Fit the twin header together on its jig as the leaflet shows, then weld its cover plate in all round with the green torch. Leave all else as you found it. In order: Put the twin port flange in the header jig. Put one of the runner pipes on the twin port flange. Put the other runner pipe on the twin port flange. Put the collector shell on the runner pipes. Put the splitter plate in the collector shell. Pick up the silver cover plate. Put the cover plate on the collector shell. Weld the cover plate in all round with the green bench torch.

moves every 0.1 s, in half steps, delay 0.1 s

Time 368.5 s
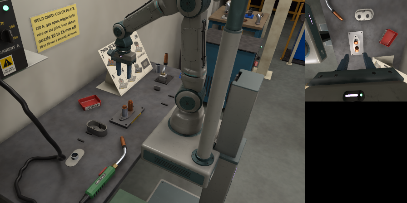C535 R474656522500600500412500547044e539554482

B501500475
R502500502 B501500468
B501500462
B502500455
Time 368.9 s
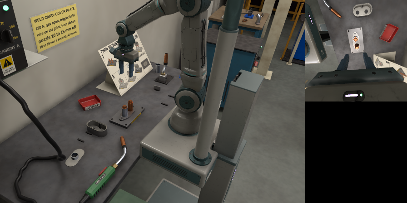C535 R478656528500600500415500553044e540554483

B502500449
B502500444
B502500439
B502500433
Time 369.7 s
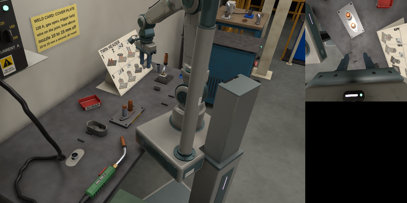C535 R501656554500600500438500579044e544554491

B502500415
B503499413
B503499412
B503499412
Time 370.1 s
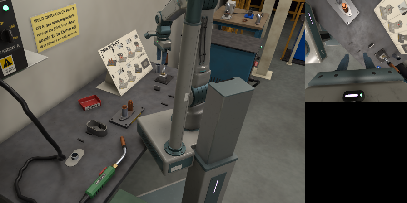C535 R523656567500600500459500591044e549554495

B502499412
B503499413
B503499414
B503499417
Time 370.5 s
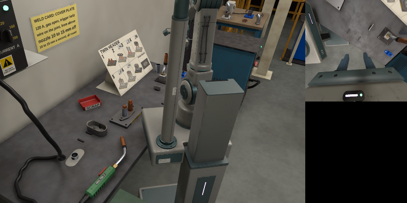C535 R548656575500600500484500599044e555554499

B502499420
B502499423
B502499426
B502499430
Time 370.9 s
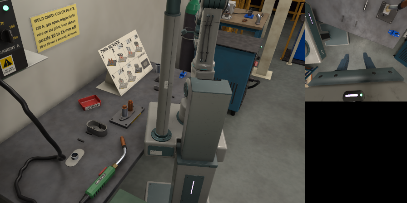C535 R572656576500600500507500600044e561554500

B502499436
R498500500 B502499442
B501499448
B501499454
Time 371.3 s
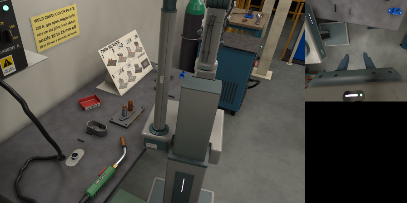C535 R591656573500600500526500597044e566554500

B501499459
B501499466
B500499474
R498498500 B500499481
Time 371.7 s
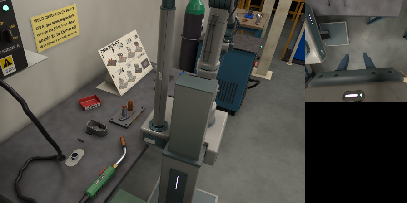C535 R603656569500600500538500593044e569554500

B500499488
B501499495
B508499499
B520499500
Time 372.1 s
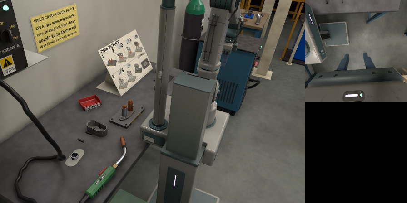C535 R606656567500600500541500591044e570554500

B533499504
B545500511
B555501512
B562501510
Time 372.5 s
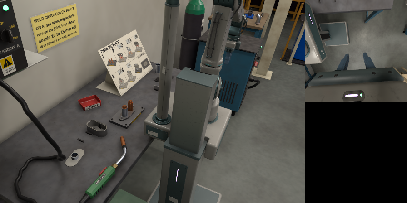C535 R614656577500600500543500590044e576554510

B565501508
B565501507
B561502507
B555502506
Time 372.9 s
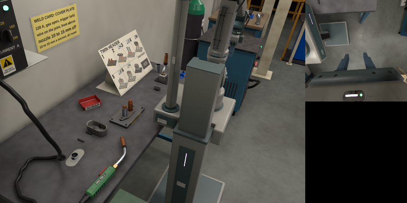C535 R625656601500600500543500591044e587554534

B546502504
B536502502
B522502501
B509502500
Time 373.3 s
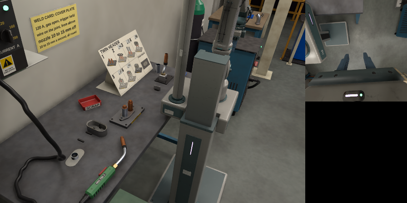C535 R633656620500600500542500591044e596554553

R498498496500500500500 B501502502
B499502509
B499502519
R500502502 B500502529
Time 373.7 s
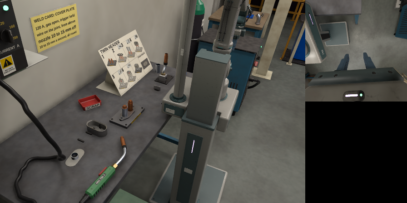C535 R632656622500600500540500591044e597554555

R498500500 B500502537
R498500500 B500502544
B500502551
R498500500 B500502557
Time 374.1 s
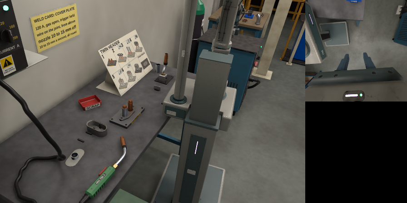C535 R623656627500600500531501595044e594554556

B500502563
B500502569
B500502574
B500502578
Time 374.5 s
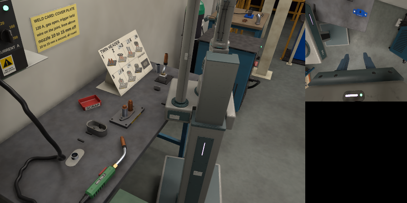C535 R605656632500600499514501599044e590554557

B500502582
B499502585
R498500500500498500500 B499502586
B499502587
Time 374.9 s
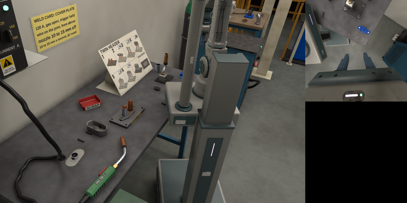C535 R581656634500600499490501600044e584554558

B499502588
B499502588
B499502587
B499502584
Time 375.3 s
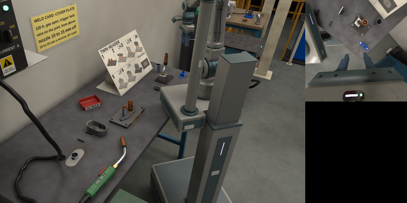C535 R556656630500600499465501594044e577554557

B499502580
B499502577
B499502573
B498502567
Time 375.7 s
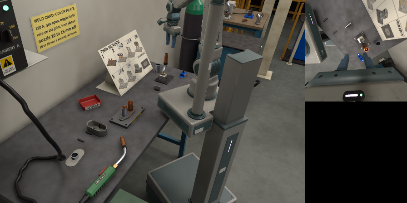C535 R533656620500600499444501583044e572554554

B498502561
R502500502 B498503555
B498503549
B498503541
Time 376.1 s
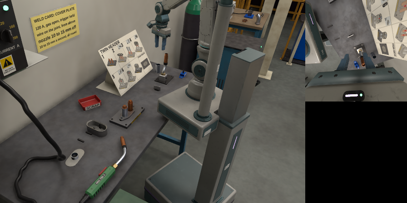C535 R518656609500600499430501571044e568554551

R502498500500502500500 B498503534
B498503527
B498503518
R502500502 B498503510
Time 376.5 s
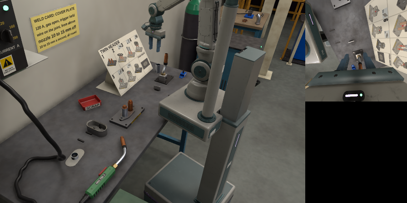C535 R511656602500600500423501564044e566554549

hold
hold
hold
R506500523500496500512 B500500500
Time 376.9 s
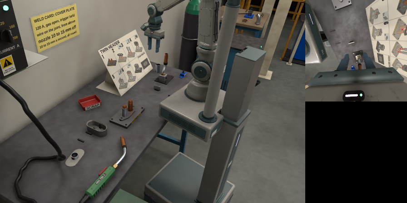C535 R510656601500600500422501563044e566554549

R511500551500494500500
R514500582500490500500
R516500600500486500500
R521500609500486500500
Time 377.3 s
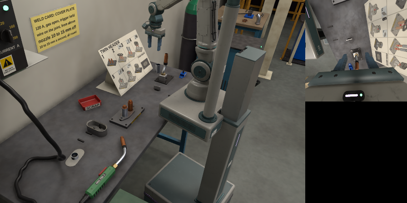C535 R511656610500600499419501559056e562555553

R521500611500486500500
R521500613502486500500
R521502611502484500500
R521518605502480500500
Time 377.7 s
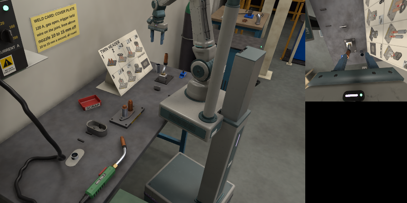C535 R516656633501600499414501550056e553558564

R518540594500478500500
R513570570500478500500
R507594545502480500500
R504606524502484500500
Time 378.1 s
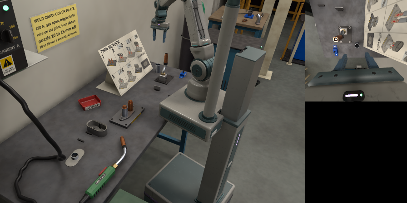C535 R520664653501600499407501537056e546565579

R503610514502486502500
R501612508502488502500
R502606504502490500500
R500586500500492500500
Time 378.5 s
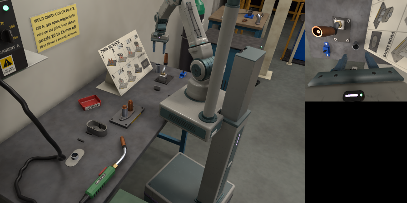C535 R520687657500600500404500527056e541574591

R498562500500494500500
R500534500
R500514500502498500500
R500502500
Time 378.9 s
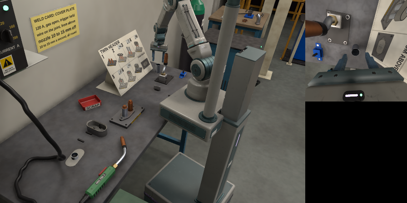C535 R520701657500600500403500522056e538580597

hold
R500500500
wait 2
R502518498
R502534498
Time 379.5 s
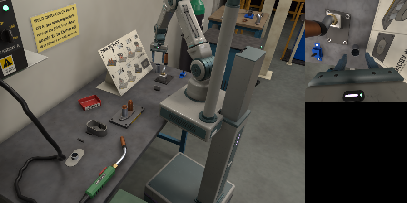C535 R520701657500600500402500522056e538580597

R502544498498500500500
R500542498
R500536498
R500526498
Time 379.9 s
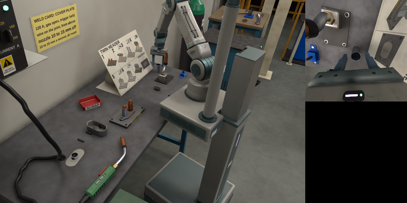C535 R521709656500600499402500522056e536584601

hold
R500504500
R500500500
R500500500500500500464
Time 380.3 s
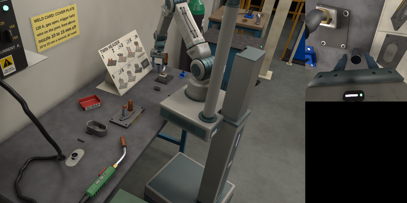C535 R521713656500600499402500522056e536586603

hold
hold
hold
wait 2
R500480500
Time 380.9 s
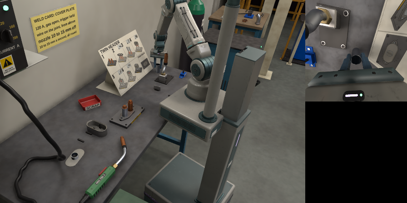C535 R521713656500600499402500522031e536586603

R500458500
R500434496
R499418492
R496404483
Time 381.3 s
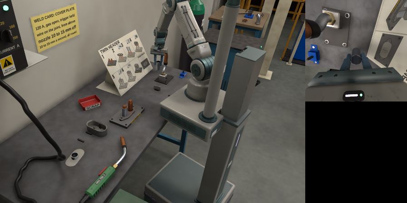C535 R521705656500600500402500522031e537582599

R491402471
R483418448
R476444423
R469472406
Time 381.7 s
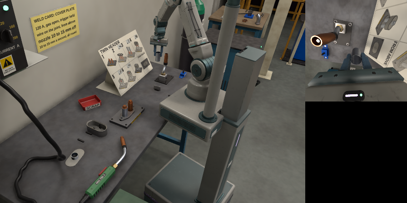C535 R519686650500600500402500522031e541571586

R466490400
R466498398
R467500396
R467500394
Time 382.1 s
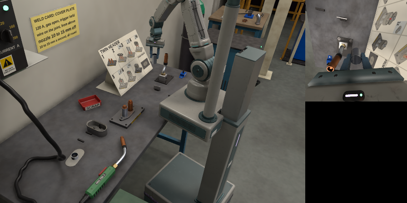C535 R512683630500600500402500522031e543564573

R467500396
R467500396
R467500396
R467498396
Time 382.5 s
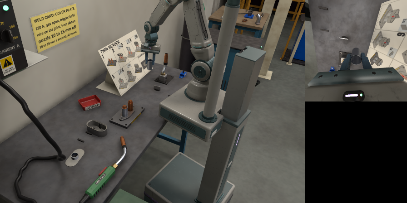C535 R505683608500600500402500522031e545560562

R467498396
R467500396
R467500396
R467500396
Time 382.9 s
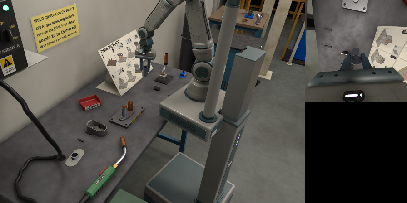C535 R498683586500600500402500522031e547558554

R467498396
R467500396
R467500396
R467500396
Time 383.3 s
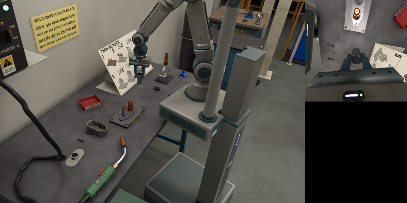C535 R491683564500600500402500522031e546558547

R467500396
R468504402
R473510413
R482518442
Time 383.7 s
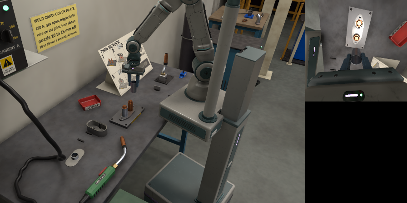C535 R484683543500600500402500522031e542559541

R491524471
R497518492
R500508498
R502502500
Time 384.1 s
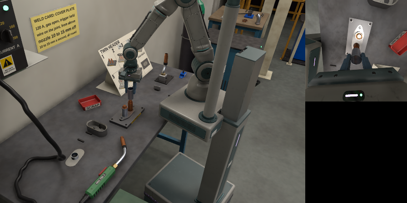C535 R481687534500600500402500522031e537561538

R500502502
hold
hold
hold
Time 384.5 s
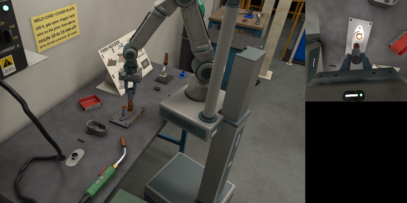C535 R481688535500600500402500522031e537561538

hold
hold
R500512500
R500522502498502502500
R500526502
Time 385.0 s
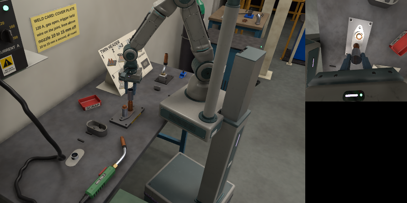C535 R481690535500600499402500522031e536561538

R500524502
R502526500
R500528500
R500536500
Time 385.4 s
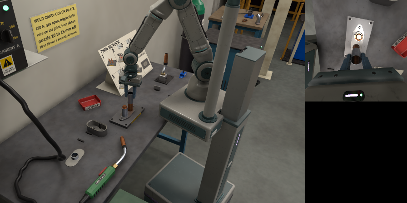C535 R481695535499600499403500523031e532563538

R500544500
R500548500
R500542500
R500530500
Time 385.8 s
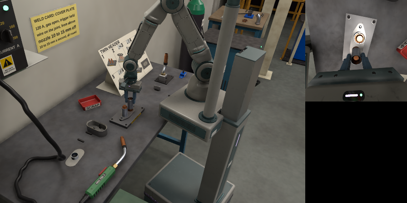C535 R481704535500600499403500522031e524567538

R500520500
R500516502
R500514502
R500508500
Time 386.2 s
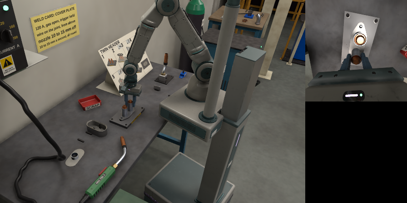C535 R481709535499600499403500522031e520570538

hold
hold
R500500500
hold
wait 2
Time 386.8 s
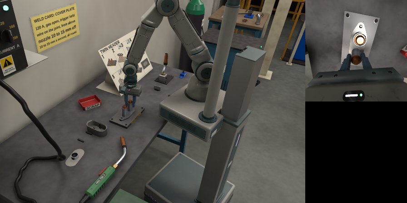C535 R481709535499600499403500522031e519571537

R500500500500500500513
hold
hold
hold
R500492500
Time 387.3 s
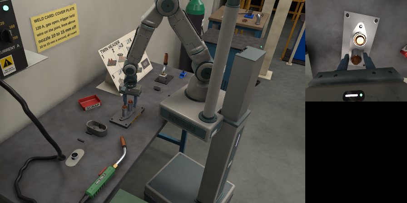C535 R481709535499600499403500522044e519571537

R500474502
R500454500500496500500
R498444498500488500500
R491448491500478500500
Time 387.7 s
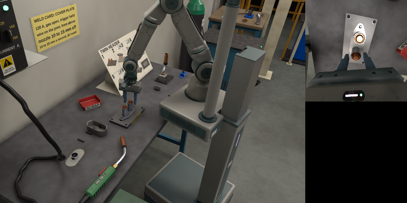C535 R480702535499600499402500521044e523568538

R478462478500468500500
R465476464500464500500
R453488451500462500500
R447494444500464500500
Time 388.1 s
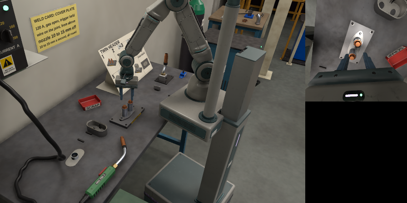C535 R475695529500600499400500498044e528565538

R445498444500462500500
R447500446502462500538
R449500447500462500500
R449500447500462502500
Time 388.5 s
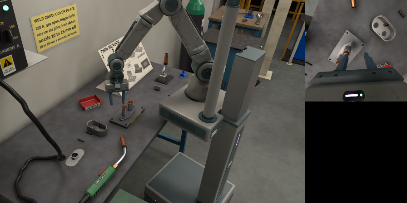C535 R464695518500600499404500471065e521569534

R449500448500462502500
R449500447500462500500
R449500445500462500500
R451504449500462502500
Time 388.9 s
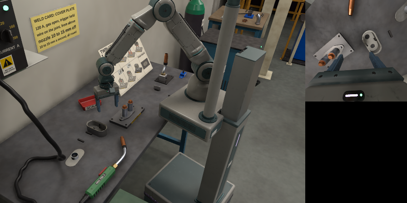C535 R453695506501600499416500445082e514575531

R455510453500462502500
R460518462500462500500
R469530469500462500500
R478538478500464500500
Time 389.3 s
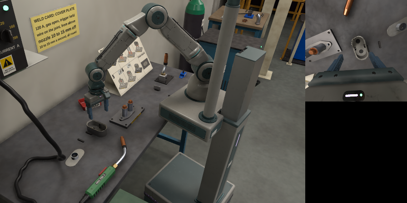C535 R444697497501600500435500424082e507583528

R487540487500470502500
R495534493500478502500
R500522500500488500500
R500510500
